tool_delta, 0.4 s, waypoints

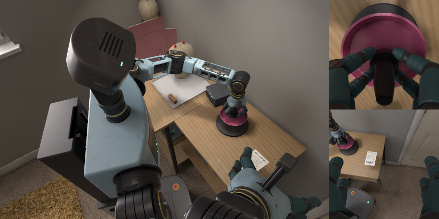R 148 405 133, 57 67 48, 64 1 -77, 112, tips 19 -66 131, 19 66 131, -19 66 131, -19 -66 131. L 238 835 627, 1 100 0, 100 -1 7, 22, tips 19 19 130, 19 -19 130, -19 -19 130, -19 19 130. Base. Camera 934, -11 77 63, 99 14 0

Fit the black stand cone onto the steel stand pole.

R500500500 L500500500500500499509t500506500i500494500m500494500r500506500 B500500500
